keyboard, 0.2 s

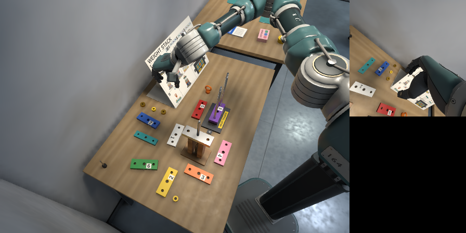R -55 556 545, 5 99 13, -89 -2 45, 57, tips 15 0 124, 21 73 125, 4 72 125, -9 41 57, -21 37 54. Base. Camera 868, -3 82 57, 100 4 0

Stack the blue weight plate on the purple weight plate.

> a4 f10 w2 e1
